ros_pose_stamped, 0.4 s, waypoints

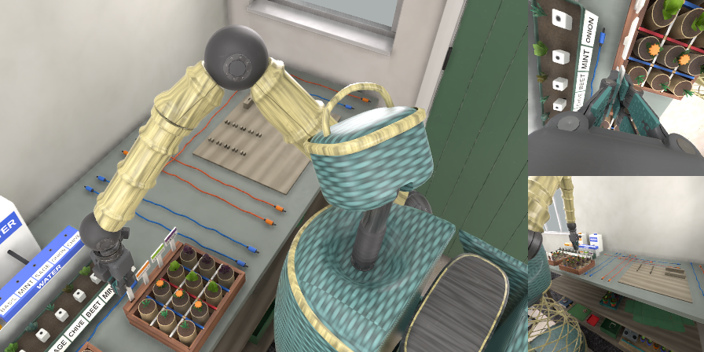R 554 221 956, 0 0 -100, -99 -15 0, 3. Base. Camera -104 493 2060, 41 -53 -75, -78 -62 1
pose: {position: {x: 0.5541, y: 0.2206, z: 0.9556}, orientation: {x: 0.758, y: -0.653, z: 0.001, w: 0.002}}
gripper: {position: 0.0031}
base: {forward: 0.0000, left: 0.0000, turn_left: 0.000}

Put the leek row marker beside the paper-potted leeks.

pose: {position: {x: 0.5533, y: 0.2208, z: 0.9449}, orientation: {x: 0.758, y: -0.653, z: 0.001, w: 0.002}}
gripper: {position: 0.0000}
